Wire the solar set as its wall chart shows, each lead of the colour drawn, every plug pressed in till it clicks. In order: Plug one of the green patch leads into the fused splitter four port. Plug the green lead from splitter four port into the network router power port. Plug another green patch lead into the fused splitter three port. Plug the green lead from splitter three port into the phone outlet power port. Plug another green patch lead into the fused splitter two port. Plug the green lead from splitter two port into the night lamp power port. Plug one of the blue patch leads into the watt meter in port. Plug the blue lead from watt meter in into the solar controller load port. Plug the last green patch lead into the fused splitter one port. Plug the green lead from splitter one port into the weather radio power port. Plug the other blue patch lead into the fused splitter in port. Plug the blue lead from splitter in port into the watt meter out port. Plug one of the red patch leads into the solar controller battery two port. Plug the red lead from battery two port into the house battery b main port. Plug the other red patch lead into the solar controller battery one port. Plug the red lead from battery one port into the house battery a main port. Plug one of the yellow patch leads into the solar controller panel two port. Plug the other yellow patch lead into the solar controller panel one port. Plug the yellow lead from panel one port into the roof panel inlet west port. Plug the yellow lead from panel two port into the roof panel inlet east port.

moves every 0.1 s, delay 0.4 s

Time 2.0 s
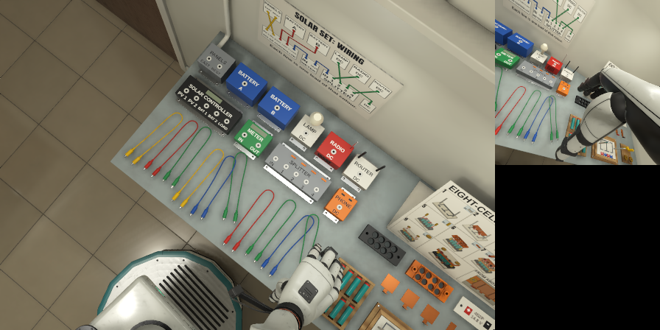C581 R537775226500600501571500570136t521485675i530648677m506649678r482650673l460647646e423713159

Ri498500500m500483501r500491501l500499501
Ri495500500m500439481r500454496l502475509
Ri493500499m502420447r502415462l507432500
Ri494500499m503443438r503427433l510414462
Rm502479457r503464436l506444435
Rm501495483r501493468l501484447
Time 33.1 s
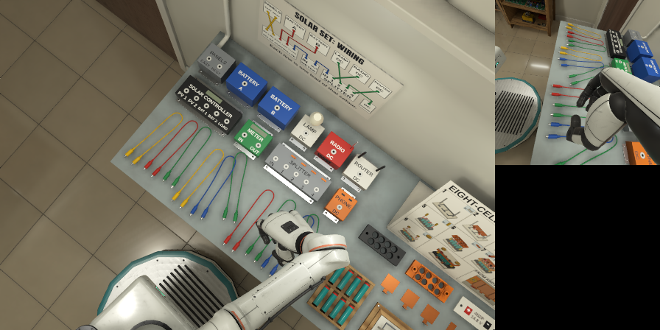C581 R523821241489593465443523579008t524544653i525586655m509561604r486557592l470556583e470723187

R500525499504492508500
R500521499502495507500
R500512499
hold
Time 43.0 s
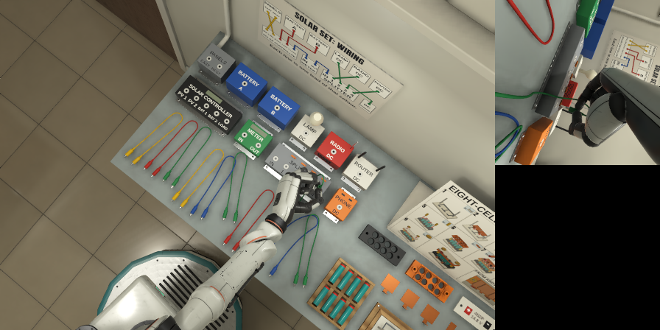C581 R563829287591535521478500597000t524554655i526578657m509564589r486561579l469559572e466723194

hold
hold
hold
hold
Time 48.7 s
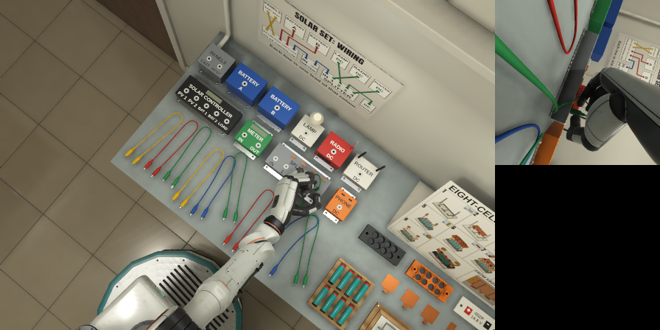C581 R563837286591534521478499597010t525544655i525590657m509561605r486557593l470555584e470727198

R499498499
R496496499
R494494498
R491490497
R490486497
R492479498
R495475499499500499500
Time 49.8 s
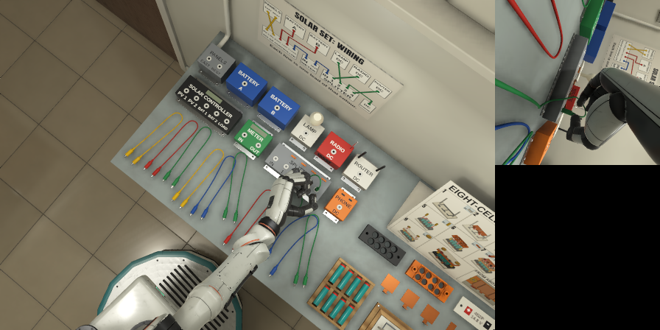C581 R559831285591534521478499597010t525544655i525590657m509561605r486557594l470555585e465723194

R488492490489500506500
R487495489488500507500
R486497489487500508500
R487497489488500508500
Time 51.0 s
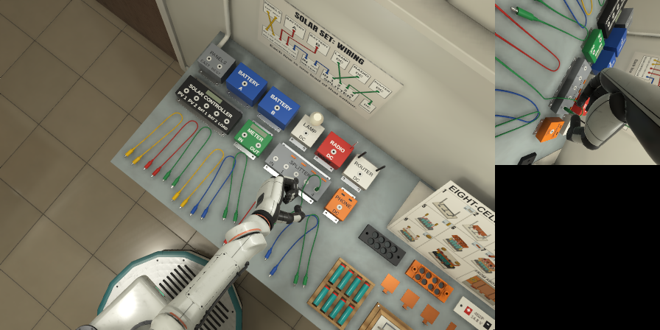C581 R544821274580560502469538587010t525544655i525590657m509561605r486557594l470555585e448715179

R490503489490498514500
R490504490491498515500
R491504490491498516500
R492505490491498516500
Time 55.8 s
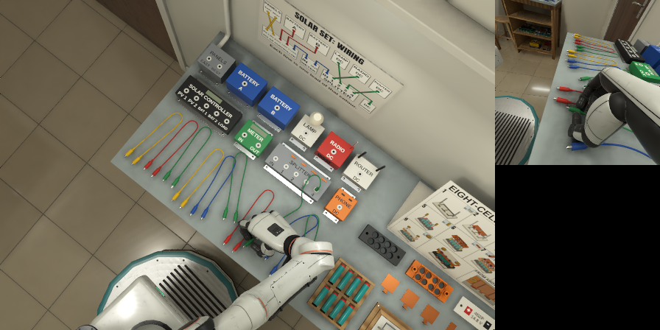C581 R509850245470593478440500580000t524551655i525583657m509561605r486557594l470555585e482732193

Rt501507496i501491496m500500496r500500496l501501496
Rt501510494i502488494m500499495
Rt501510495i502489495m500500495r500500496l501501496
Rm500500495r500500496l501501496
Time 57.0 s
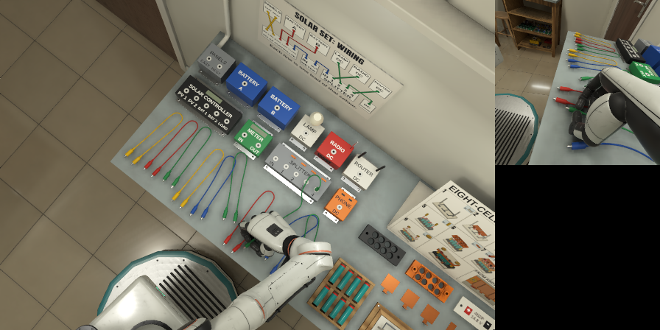C581 R509849244474594477439502579000t524554654i526578656m509561594r486558583l470558575e480730192

R501481502498496483500
R503482502499496483500m500501499r499502499
R506482503499497482500
R509484504500498482500
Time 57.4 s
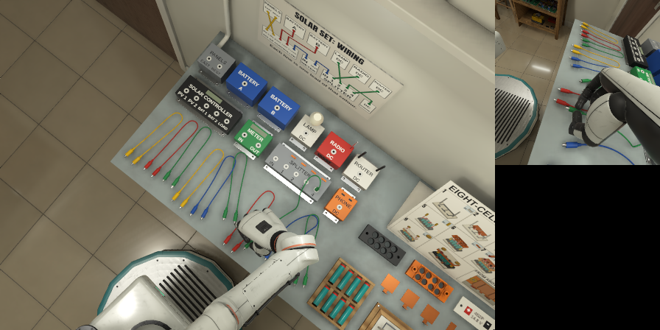C581 R509840244496596472437519575000t524554654i526578656m509563590r486559580l469559573e468722188

R511486505501498483500
R514486507502498482500
R515487507502499482500
R516488508503499482500
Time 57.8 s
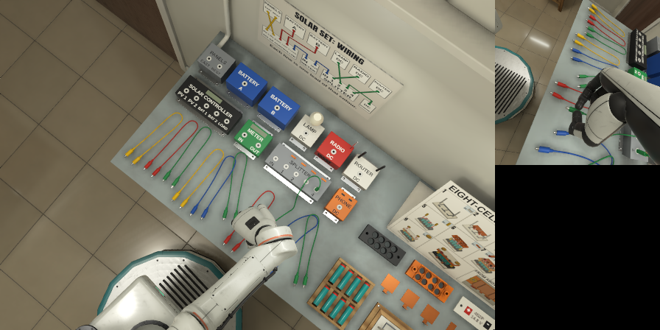C581 R513833246523593471441537572000t524554654i526578656m509564589r485561579l469559572e455717182

R518489508504499482500
R520489509506499483500
R522489509507499483500
R524490510507499483500
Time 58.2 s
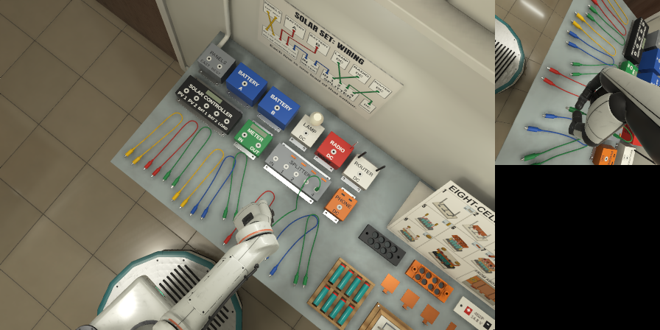C581 R521827249547584473452550572000t524554654i526578656m509564589r485561579l469559572e447714177

R525490510509499483500
R527490511510499484500
R529490511511498485500
R531491512512498486500
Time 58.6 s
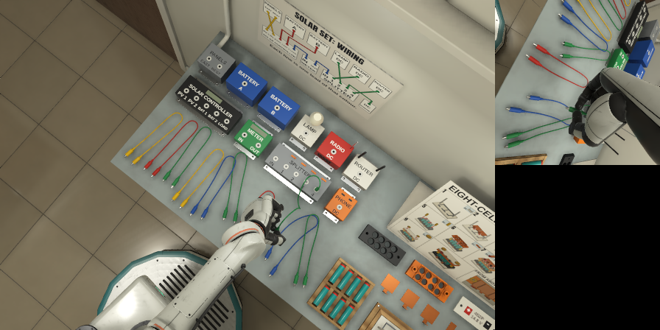C581 R531822253566572479465554576000t524554654i526578656m509564589r485561579l469559572e443713174

R531491511513497487500
R530491511513496489500
R525493508510497492500
R518496506507497495500
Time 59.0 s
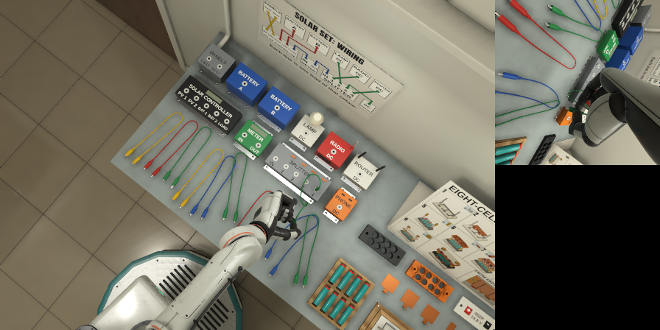C581 R544817259581558490476549584000t524554654i526578656m509564589r485561579l469559572e442713173

R513497504506497497500
R512496503505497498500
R513497503505497498500
R520496507508496497500
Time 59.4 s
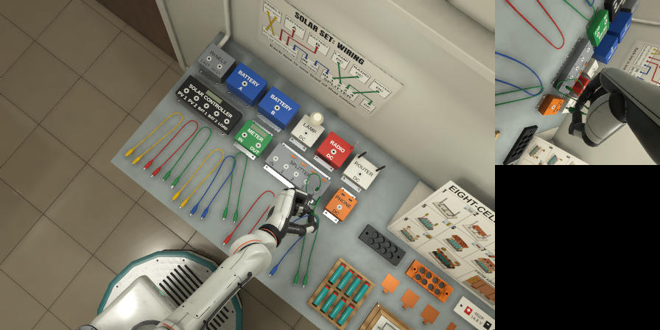C581 R556813265588547501479538590000t524554654i526578656m509564589r485561579l469559572e445714175

R528493512511494497500
R532493515513492497500
R531495516513490498500
R532495517512488499500
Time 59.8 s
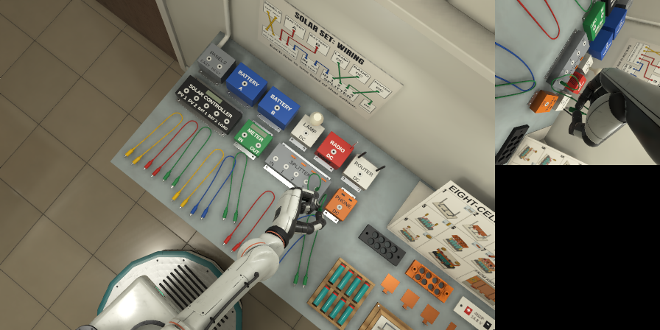C581 R561812268590544508476531592000t524554654i526578656m509564589r485561579l469559572e448714176

R531497518511487500500
R529499519511486500500
R527502520510485501500
R525504520508484501500
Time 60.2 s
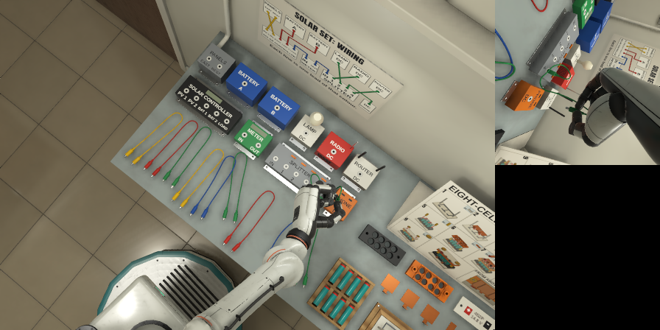C581 R575809277589538527465515593000t524554654i526578656m509564589r485561579l469559572e459717181

R523506520506483500500
R521508519505483500500
R520511518504483500500
R517515514502483499500
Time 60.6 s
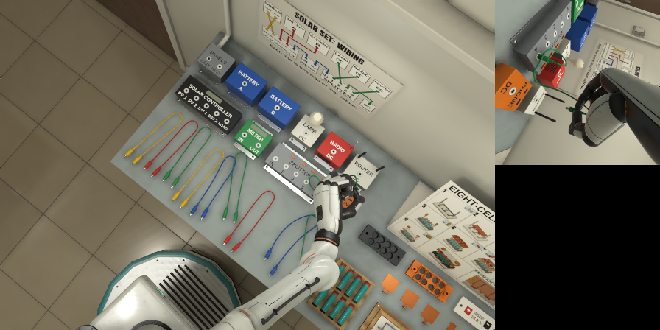C581 R586809287579534550446502584000t524554654i526578656m509564589r485561579l469559572e475725186

R514518511500484499500
R510522506499485499500
R506525502498485499500
R503525500498489500500
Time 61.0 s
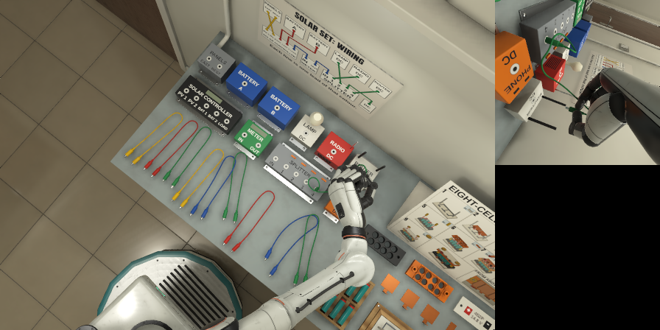C581 R594813297564532570427497568000t524554654i526578656m509564589r485561579l469559572e493740192

R501521500498494500500
R500512500499497500500
hold
R499499500
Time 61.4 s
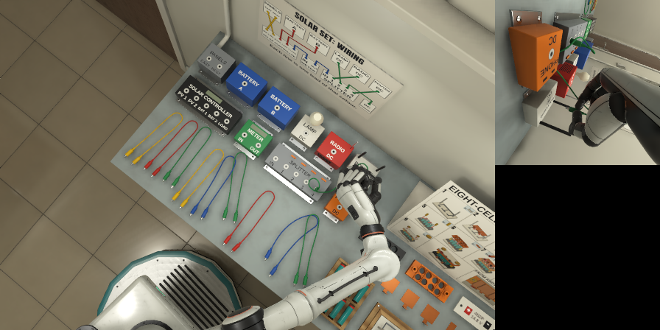C581 R597824300546534582413500549000t524554654i526578656m509564589r485561579l469559572e507759195

hold
hold
hold
R500504499501500503500
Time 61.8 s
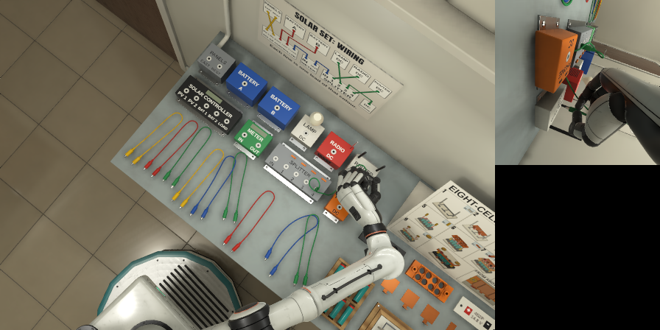C581 R597829300543535583411500546000t524554654i526578656m509564589r485561579l469559572e510767196

R500509498503500505500
R500509498
R500505500501500501500
R499503500
R499504500
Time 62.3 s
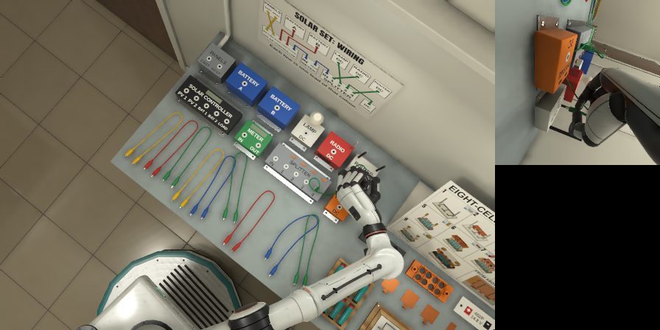C581 R597829300542535584411498546000t524554654i526578656m509564589r485561579l469559572e511767196

R499503499
R499503499
hold
hold
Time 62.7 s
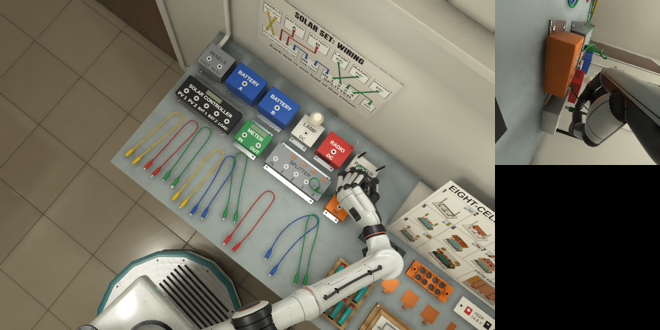C581 R597833300541535584411494546000t524554654i526578656m509564589r485561579l469559572e512771196

hold
R499503500t502516492i503484491m500499501l500500501
R499505500t503520489i504480488
R499508499t503521489
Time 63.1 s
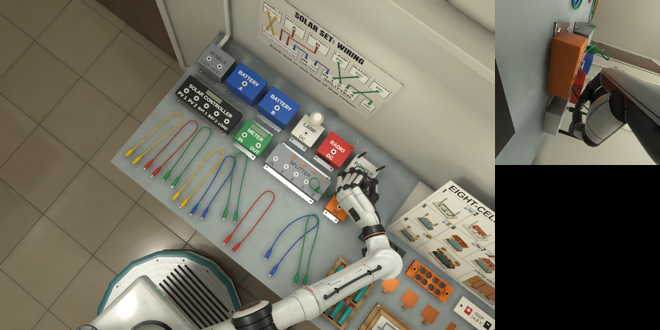C581 R597834300541535584411494546000t524554654i526578656m509564589r485561579l469559572e512771196

R500510498m500500499l501500500
R500512498
R500513499
R500510499
hold
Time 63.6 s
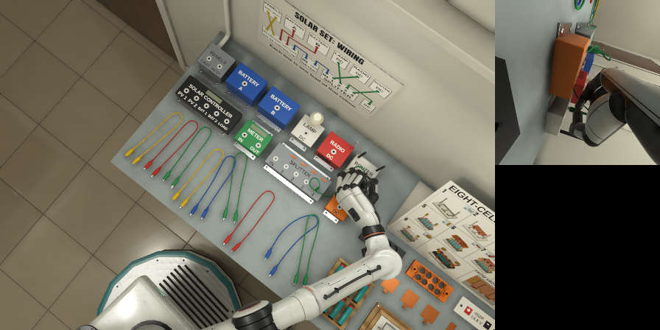C581 R597835300541535584411495546000t523555654i526579656m509563590r485561580l468559573e513772196

R499504499
R498500500
R498500500i504478487
hold
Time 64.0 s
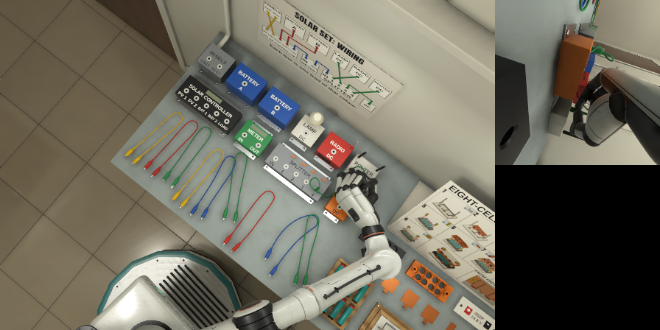C581 R598836300541534584411494546000t522555654i526579657m509564589r485561579l469560572e513773196

hold
Rt504518490i503481489m500500501r500500501
Rt503507495i501492494m500499507r500500504l500500503
Rt502494499i499505498m500497511r500497507l502495507
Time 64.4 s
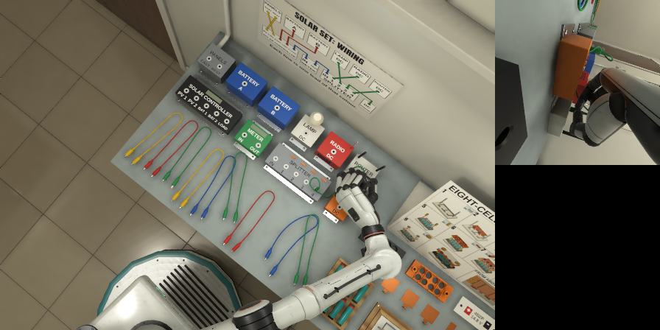C581 R597836300541535584411494546000t523555654i527579657m509564589r485561579l469560572e513773196

Rt501490500i498510500m500500509r500496511l502496510
Rt500489502i498511501m500500505
Rt499494501i498508501m500500503r500499506l500501504
Ri499505500m500500503l500500502
Rt500501500m499500503
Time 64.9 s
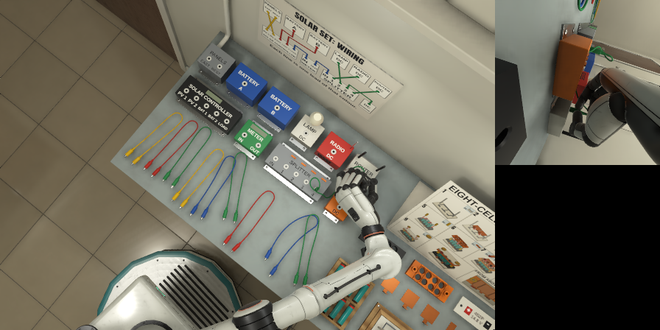C581 R597836300541535584411494546000t524553653i526579655m509562596r485560584l469558576e513773196

Ri500500501m499500503
R499499500i500497500
hold
R499499499
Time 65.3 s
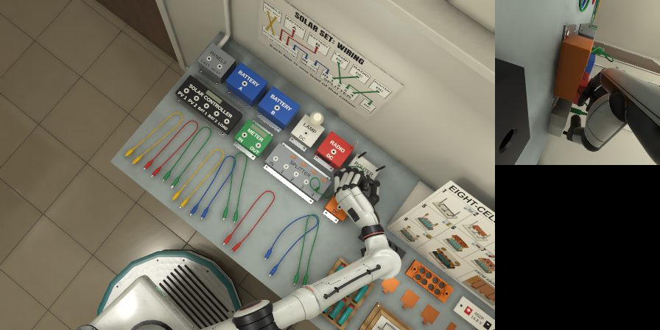C581 R597836300541535584411494546011t524544655i524591656m509562602r486557593l469556584e513773196

R498497497
R497495496
R496491494
R495488491
R495482491500501500500
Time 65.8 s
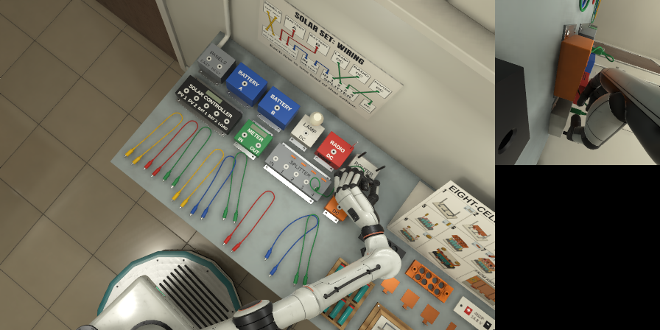C581 R597836300541535584411494546010t524545655i525590657m508561605r486557594l469555585e513773196

R496476495501504499500
R496472499501508499500
R495473500501512499500
R491476499500514498500
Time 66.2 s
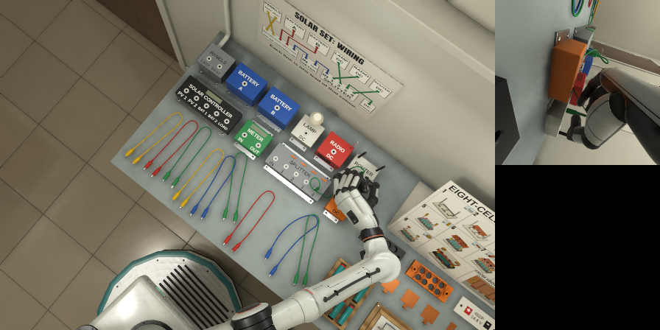C581 R596833297541535584411495546010t524545655i525590657m508561605r486557594l469555585e512768195

R486479498498515497500
R480481498497515496500
R475485498495515495500
R473489498493514495500
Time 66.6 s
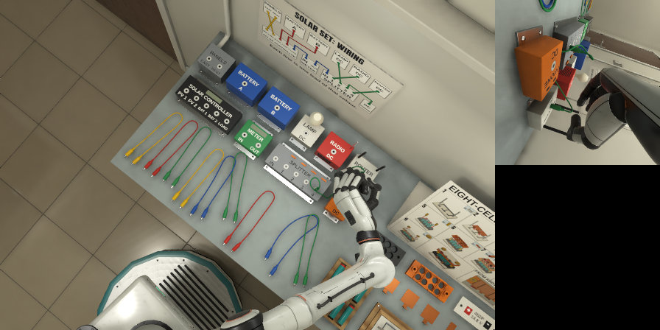C581 R595823296551533579417495556010t524545655i525590657m508561605r486557594l469555585e505754193

R472491498492513495500
R472494497490511494500
R471495497489510494500
R471496497488509494500
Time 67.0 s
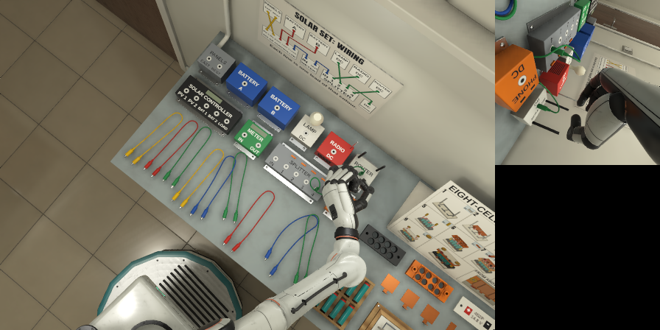C581 R588815294570532564432501573010t524545655i525590657m508561605r486557594l469555585e489736191

R472497497488508494500
R473498498487507495500
R472498498487506495500
R472498497486506496500
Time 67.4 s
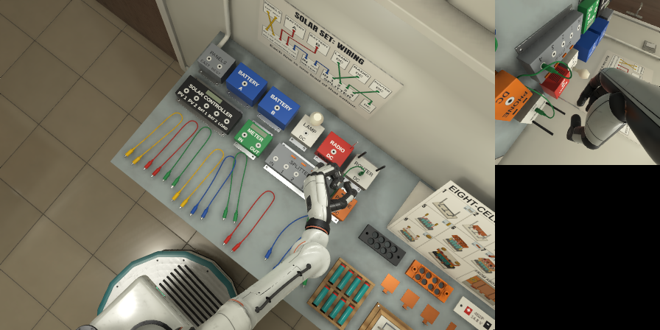C581 R577813292582532546447518583010t524545655i525590657m508561605r486557594l469555585e472724189

R472499496486505497500
R475498497487504497500
R475501497486503498500
R475501497486503500500
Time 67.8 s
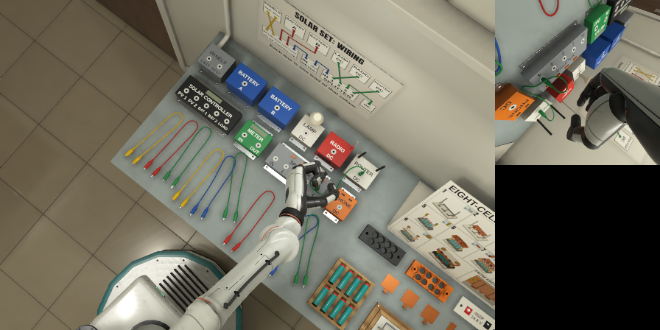C581 R566812290589532531458538582010t524545655i525590657m508561605r486557594l469555585e460719187

R474502497485503501500
R473501497484502502500
R473501496484501504500
R473501496484501505500
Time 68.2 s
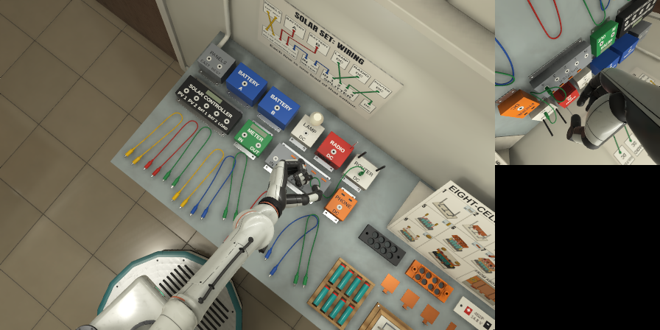C581 R555812288593533519465556575010t524545655i525590657m508561605r486557594l469555585e452717185

R474501496484501507500
R476502497484502508500
R476503497484501509500
R477504497485501511500
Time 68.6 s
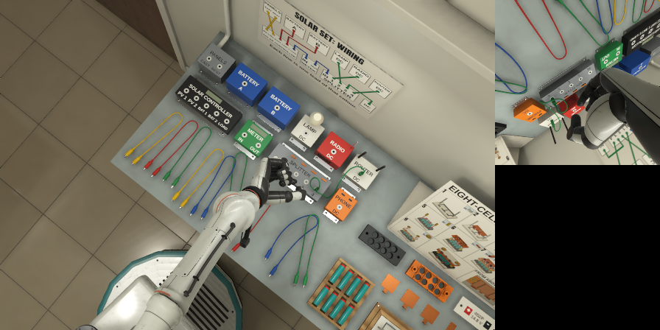C581 R543814285592538509465572560010t524545655i525590657m508561605r486557594l469555585e448716186

R479503497486501512500
R481505496487501513500
R482506496488501514500
R483506497489501515500
